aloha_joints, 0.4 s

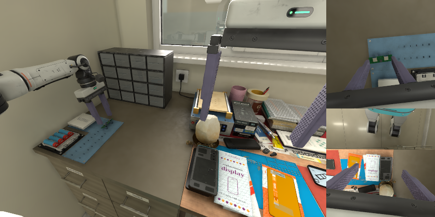R joints 138 10 -99 81 -44 98 -110, 372 -2 287, 0 0 -100, 0 100 0, 128. L joints 105 67 -106 58 -72 90 -88, 488 537 43, 4 -19 -98, -98 -20 0, 63. Torso joints 198. Base. Camera 149 41 429, 75 39 -53, 46 -89 0
[1.825, 1.170, -1.859, 1.021, -1.260, 1.573, -1.530, 0.49, 2.403, 0.174, -1.725, 1.409, -0.764, 1.711, -1.914, 1.00, 0.198, 0.000, 0.000, 0.000]

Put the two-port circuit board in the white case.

[1.786, 1.174, -1.860, 1.025, -1.254, 1.534, -1.537, 0.33, 2.403, 0.174, -1.725, 1.409, -0.764, 1.711, -1.914, 1.00, 0.198, 0.000, 0.000, 0.000]
